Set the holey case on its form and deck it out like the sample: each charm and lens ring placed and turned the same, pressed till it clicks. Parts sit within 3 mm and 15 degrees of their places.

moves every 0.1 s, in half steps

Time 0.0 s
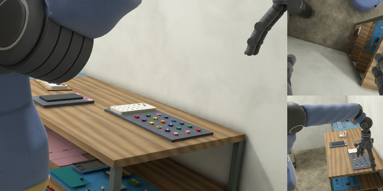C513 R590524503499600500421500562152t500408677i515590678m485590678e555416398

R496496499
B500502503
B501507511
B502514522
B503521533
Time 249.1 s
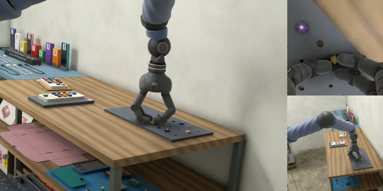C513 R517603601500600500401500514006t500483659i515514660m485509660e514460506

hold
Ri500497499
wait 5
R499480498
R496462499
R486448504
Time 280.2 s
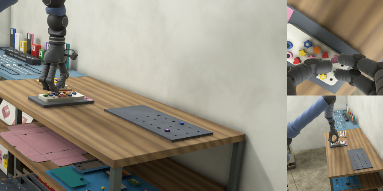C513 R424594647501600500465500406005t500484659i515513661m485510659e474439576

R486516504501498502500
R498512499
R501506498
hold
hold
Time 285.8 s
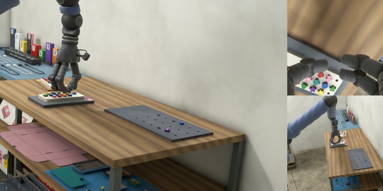C513 R439591638496600495455493411019t500477661i515519660m485518660e485442564

R609494469501526498500t500504496
R608498471501526496500
R609498469501528496500t500501499e548522433
R609496469501528496500e543518431
R611496467501530496500e538516434
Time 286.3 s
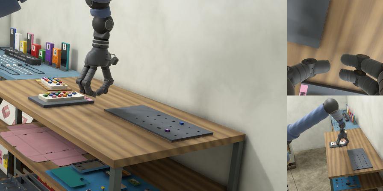C513 R467591630496600497435495424016t500480659i515519660m485518660e499447544

R611496469501530496500e532514440
R611496469501530496500e524510445
R608496471501530496500e518506451
R608496471501530496500e515504456
R608496471501528496500e513504462
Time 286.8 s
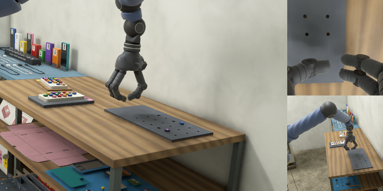C513 R493591623496600499418496443016t500480659i515519660m485518660e505449527

R609498469501528496500e510504465
R607496468501528496500
R609496469501528496500
R608496471501526496500
R606502470501526496500
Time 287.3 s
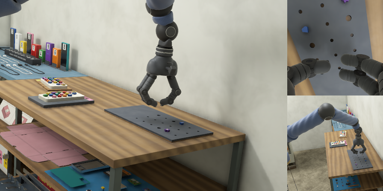C513 R524591614498600501406498467016t500480659i515519660m485518660e507449518

R599510472499524496500
R591522474499520496500
R568532480501516498500
R541538487501512498500
R519534493501508498500
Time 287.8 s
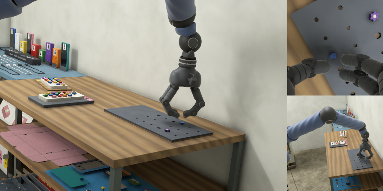C513 R543599609499600500402499482016t500480659i515519660m485518660e510455517

R505526497
R499518498501502498500
R499510498
R499504498
hold
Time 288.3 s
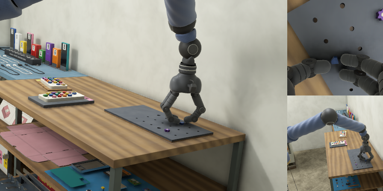C513 R543603609500600501401500484016t500480659i515519660m485518660e512458517

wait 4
R498496499
hold
hold
hold
R499494498500492500500
R496494499500484500500
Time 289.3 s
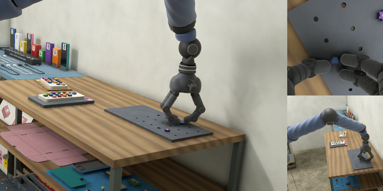C513 R543603609500600500402500480016t500480659i515519660m485518660e512458518

R496496499501480498500
R498496499501482498500
R499496498500486500500
R498496499500488500500
hold
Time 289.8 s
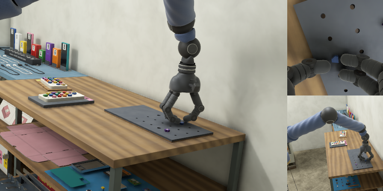C513 R543603610500600500406500467016t500480659i515519660m485518660e511456519

hold
hold
Rt500505500i500495500m500496501
hold
Ri500495500m500495500
Rt500504500i500495500m500495500
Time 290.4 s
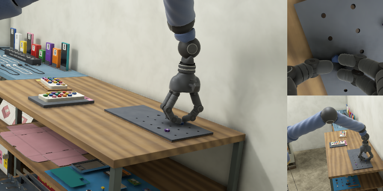C513 R543603610500600500406500467006t500485659i515514660m485514660e511456519

Ri500495500m500495500
Rt500498500i500499500m500495500
Rt500500499i500498499m500499500
Rt500502498i500498498m500500499
Rt500503499i500497499m500500499
hold
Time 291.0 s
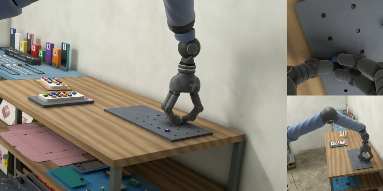C513 R543603610500600500406500467004t500485659i515513661m485510660e511456519

hold
R497480497
R494462498
R485450500502496501500
R472450504500492500500
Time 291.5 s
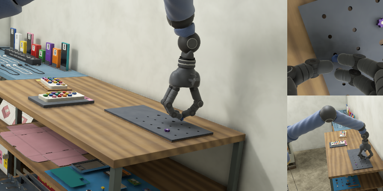C513 R542598610500600501406500466004t500485659i515513661m485510659e509453518

R447456512500488500500
R423470522500484500500
R405482527500482500500e491490523
R398490529499480502500e492494529
R396494531499478502500
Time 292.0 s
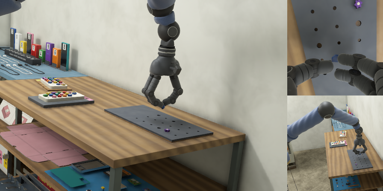C513 R523591616500600501412501453004t500485659i515513661m485510659e505447520

R393496532500476500500
R391496531500474500500
R392498529499474502500
R394498530501474502500
R393496532501474502500
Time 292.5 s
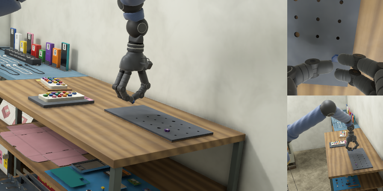C513 R495591625500600500425501434004t500485659i515513661m485510659e503447530

R396496531500474500500
R394496530500474500500e481500559
R393496532502474501500e477496560
R393496532501472502500
R396496531499472502500
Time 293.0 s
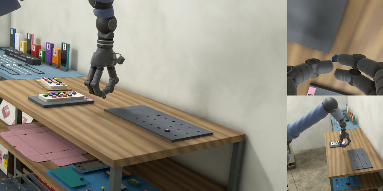C513 R468591634501600500443501418004t500485659i515513661m485510659e497445545

R394496530499474502500
R393496532501474502500
R394496530501474502500
R394496530502476501500
R394496530502478501500
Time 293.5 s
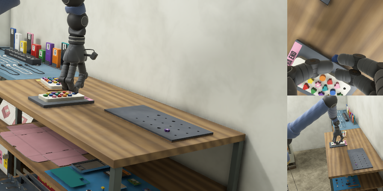C513 R443591642500600500462500408004t500485659i515513661m485510659e484441564

R393496532501478502500
R396498531501478502500
R407502527501480502500
R419506523501484502500e473526552
R439510518502490501500e487534544
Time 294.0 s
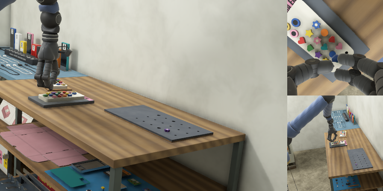C513 R415592651500600500481500402004t500485659i515513661m485510659e470439581

R459516511500492500500
R476516505
R487514501
R494510498501498502500
R499506498
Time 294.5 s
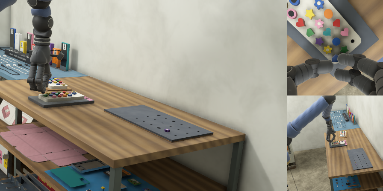C513 R410596654500600500485500401004t500485659i515513661m485510659e467442587

R501502498
hold
hold
hold
R498498499e507514504
Re515524504
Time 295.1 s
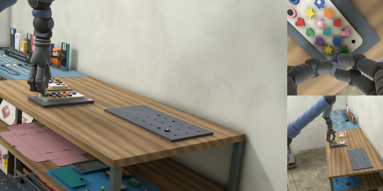C513 R410597654500600501486500401004t500485659i515513661m485510659e467443587

R498500499e519530505
R499502498e517528505
R499502498e511520505
R497500497e505512505
hold
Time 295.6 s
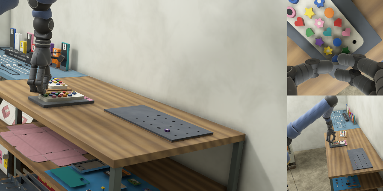C513 R410598654500600501486501401004t500485659i515513661m485510659e471448587

R499498498
hold
hold
Rt500501500i500498499
Rt500499500i500499500
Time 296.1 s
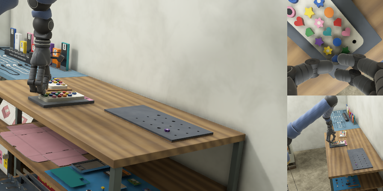C513 R410598654500600500486500401004t500485659i515513661m485510659e471448587

Rt500498500i500502500m500502500
Rt500497500i500503500m500503500
Rt500496500i500505500m500505500
Rt500496500i500506500m500507500
Ri500506500
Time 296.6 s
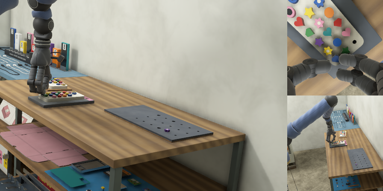C513 R410598654500600501486500401012t500481659i515517661m485514659e471448587

hold
Ri500503500m500502501
Ri500501500
R499494498
R499488498
R500484492498500499500i500499500
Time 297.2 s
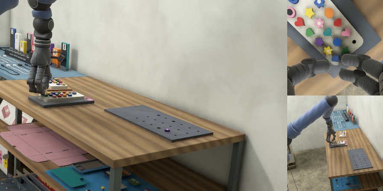C513 R410598654500600501486500401017t500479659i515521660m485518660e471447587

R504488480494500500500i500498500
R506494473489500501500
R505500474489500501500
R503504482492500500500
R501510490
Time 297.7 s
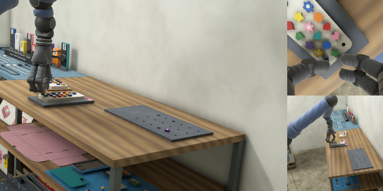C513 R411597649499600493486493401017t500479659i515519660m485518660e471447586

R499514496
R499516498
R499520498t500499501
R499524498
R499524496t500496505
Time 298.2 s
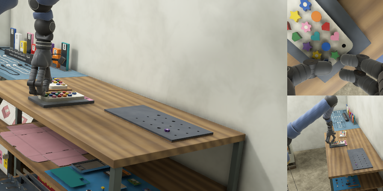C513 R411600649499600494486494401012t500484653i515519660m485518660e471448587

Rt500494507
R500518494498500501500t500493509
Rt500492510
Rt500490511
R500514494t500489512
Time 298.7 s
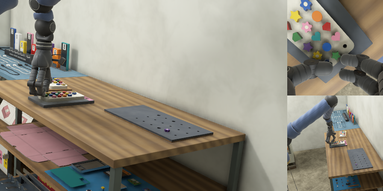C513 R411600649499600495486494401011t500485653i515519660m485518660e471449587

R500506494t500488513
R500494494t500487513
R502476492496502499500t500486512
R518466488498508499500t500486510
R538464477498512499500t500491505
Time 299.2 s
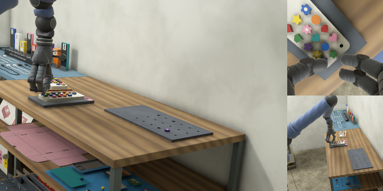C513 R412596648499600494484494401021t500474665i515519660m485518660e473446584

R560468465500516500500t500504496
R578476454500520500500t500509492
R591486449502524501500t500509493e586534418
R598492447502526499500t500505496e589544413
R593496450501528498500
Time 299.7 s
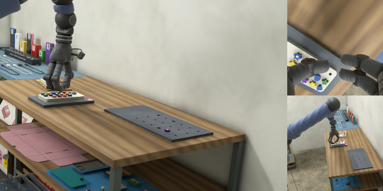C513 R433591637497600495465495406017t500479659i515519660m485518660e493452562

R586498454499526498500
R579498458501524498500
R572496458501524498500e545530430
R572498458501524496500e519494439
R572496460499524496500e497452445
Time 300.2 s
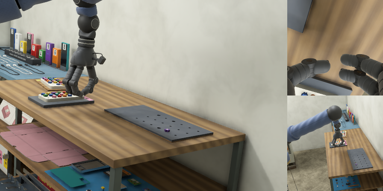C513 R454591625496600497445495417016t500480659i515519660m485518660e506459542

R579496456501526496500e478424446
R591494451501530498500e483434435
R596494446501532498500e500466427
R601498446501534498500e511486426
R603498446503534497500
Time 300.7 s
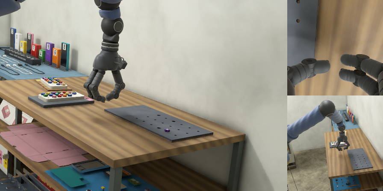C513 R477591613497600498425496434016t500480659i515519660m485518660e504446523

R598498447501534496500
R594496448501532498500
R596494446501530498500
R596496446501530496500
R596498446499530496500
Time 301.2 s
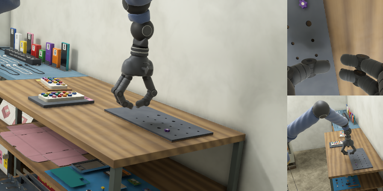C513 R503591599498600501409498458016t500480659i515519660m485518660e504442506

R598502447499528498500
R591508449501526498500
R582518455501522496500
R567526463501518496500
R545534475501514498500
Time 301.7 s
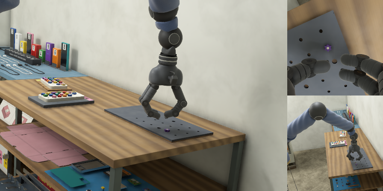C513 R524594587499600501402499478016t500480659i515519660m485518660e505443497

R525536486499510498500
R510530495499506498500
R501520496501504498500
R497510497
R497506497
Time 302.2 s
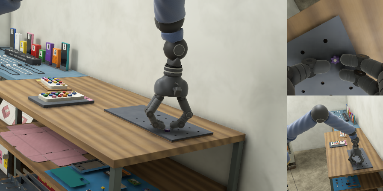C513 R529602585500600501401500485016t500480659i515519660m485518660e507447498

hold
hold
hold
R498498499500496500500t500504500i500495500m500495500
R498498499500492500500
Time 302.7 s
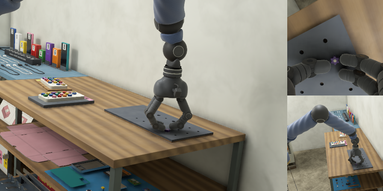C513 R529603585500600501401500483012t500482659i515516660m485516660e508447499

R498496499500492500500t500504500i500495500m500495500
Rt500504500i500495500m500495500
Rt500499500i500499500m500495500
Rt500499499i500500499m500495500
R499498498t500502498i500498498m500500499
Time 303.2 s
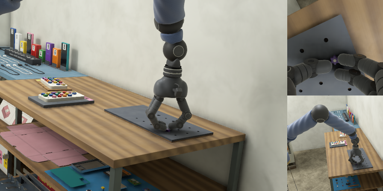C513 R529603585500600501402500481006t500483659i515514660m485509660e507447499

Ri500497499m500500499
Rt500503499
hold
hold
hold
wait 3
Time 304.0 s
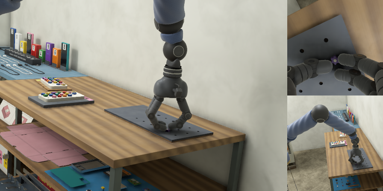C513 R529603585500600501402500481006t500484659i515514661m485510660e507447499

R499478498
R497460497
R484448504
R466448515500502500500
R442460529
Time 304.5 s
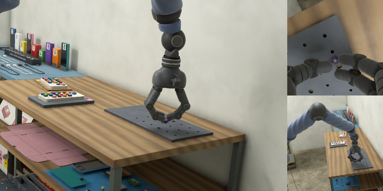C513 R526594586500600501402500481006t500484659i515514661m485510660e505442497

R420472540500504500500
R405484548e506510537
R400490551499504502500
R398496552499504502500
R395498553499504502500
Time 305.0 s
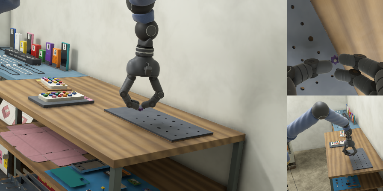C513 R503591599500600501401500485006t500484659i515514661m485510660e506444505

R396498551500504500500
R396498551502506501500
R396496551
R398496550499504502500e509540569
R400498551499504502500e503538578
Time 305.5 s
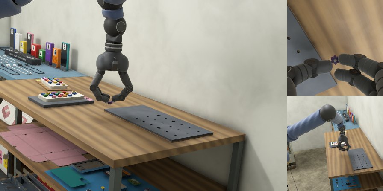C513 R477590614501600501401501489006t500484659i515514661m485510660e509453521

R403498549499504502500e508550573
R413496544502504501500e506550566
R421498538502504501500
R428496534
R427496535499504502500e468482568
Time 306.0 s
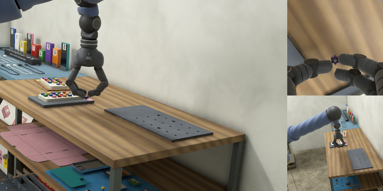C513 R457591625501600501400501492006t500484659i515514661m485510660e507460541

R427496537e455466570
R420496540501502502500e451466571
R415496542502502501500
R412496546502504501500
R413502544501504502500
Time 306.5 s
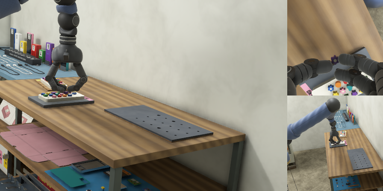C513 R435591637501600500400501495006t500484659i515514661m485510660e492449562

R418506541
R435510531501502502500
R452512524
R473516513
R488514505
